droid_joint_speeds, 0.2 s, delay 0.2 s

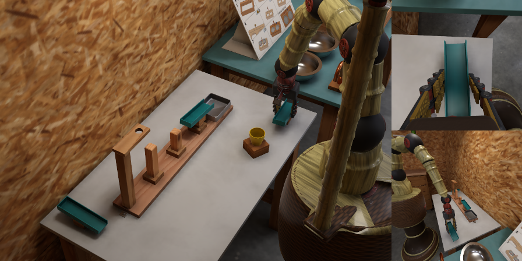R joints 29 18 62 77 -45 15 82, 502 -314 35, 10 -26 -96, -93 -37 0, 49. Torso joints 265. Base. Camera -448 1014 1415, 55 -49 -68, -67 -74 0

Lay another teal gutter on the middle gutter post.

[-0.42, -0.27, -0.01, 0.15, 0.20, 0.22, 0.23, 0.70, 0.000, 0.000, 0.000, 0.00]
